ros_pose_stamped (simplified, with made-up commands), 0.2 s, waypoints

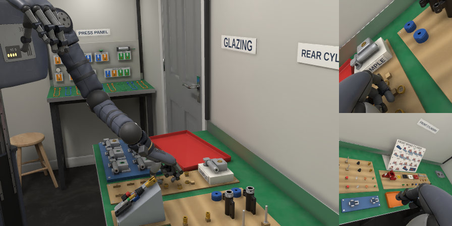R 460 -217 511, 0 0 -100, 100 0 0, 96, tips 15 -12 123, 21 106 124, 4 106 125, -13 107 122, -28 104 102. L 558 153 17, 2 2 -100, -74 -67 -2, 17, tips 17 -25 107, 17 -69 108, 7 -44 74, -10 -40 66, -21 -39 60. Base. Camera 1046 -774 566, -43 86 -27, 90 44 -3
right_pose: {position: {x: 0.4605, y: -0.2174, z: 0.5108}, orientation: {x: -0.707, y: -0.707, z: 0.000, w: 0.000}}
right_gripper: {position: 0.0960}
right_thumb: {thumb_x: 0.0149, thumb_y: -0.0120, thumb_z: 0.1231}
right_index: {index_x: 0.0211, index_y: 0.1056, index_z: 0.1242}
right_middle: {middle_x: 0.0039, middle_y: 0.1063, middle_z: 0.1253}
right_ring: {ring_x: -0.0125, ring_y: 0.1067, ring_z: 0.1216}
right_little: {little_x: -0.0281, little_y: 0.1044, little_z: 0.1022}
left_pose: {position: {x: 0.5581, y: 0.1533, z: 0.0170}, orientation: {x: -0.913, y: 0.407, z: -0.005, w: 0.011}}
left_gripper: {position: 0.0165}
left_thumb: {thumb_x: 0.0170, thumb_y: -0.0250, thumb_z: 0.1065}
left_index: {index_x: 0.0170, index_y: -0.0691, index_z: 0.1077}
left_middle: {middle_x: 0.0065, middle_y: -0.0439, middle_z: 0.0744}
left_ring: {ring_x: -0.0101, ring_y: -0.0398, ring_z: 0.0663}
left_little: {little_x: -0.0211, little_y: -0.0389, little_z: 0.0598}
base: {forward: 0.0000, left: 0.0000, turn_left: 0.000}

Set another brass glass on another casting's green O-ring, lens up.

right_pose: {position: {x: 0.4605, y: -0.2173, z: 0.5108}, orientation: {x: -0.708, y: -0.707, z: 0.000, w: 0.000}}
left_pose: {position: {x: 0.5573, y: 0.1537, z: 0.0089}, orientation: {x: -0.913, y: 0.407, z: -0.006, w: 0.011}}
left_gripper: {position: 0.0103}
left_thumb: {thumb_x: 0.0170, thumb_y: -0.0290, thumb_z: 0.1065}
left_index: {index_x: 0.0180, index_y: -0.0641, index_z: 0.1077}
left_middle: {middle_x: 0.0065, middle_y: -0.0439, middle_z: 0.0741}
left_ring: {ring_x: -0.0101, ring_y: -0.0398, ring_z: 0.0659}
left_little: {little_x: -0.0208, little_y: -0.0390, little_z: 0.0600}
